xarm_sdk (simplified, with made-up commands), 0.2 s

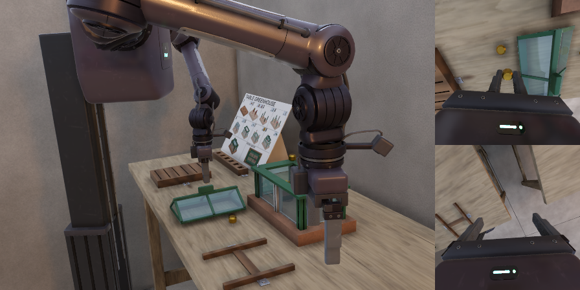R 426 -439 1073, 1 0 -100, 4 -100 0, 110. L 180 287 915, 1 -1 -100, 15 -99 1, 24. Base. Camera 308 -1023 1391, -6 96 -27, 100 4 -7
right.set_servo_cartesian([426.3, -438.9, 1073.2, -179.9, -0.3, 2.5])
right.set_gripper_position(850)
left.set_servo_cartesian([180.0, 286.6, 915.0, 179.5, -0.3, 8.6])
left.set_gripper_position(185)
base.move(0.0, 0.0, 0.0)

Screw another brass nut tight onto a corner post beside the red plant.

right.set_servo_cartesian([426.8, -439.3, 1072.8, -179.9, -0.3, 2.5])
left.set_servo_cartesian([211.9, 266.5, 956.8, 179.9, 0.2, 25.6])
left.set_gripper_position(3)
base.move(0.1, -0.1, 0.0)
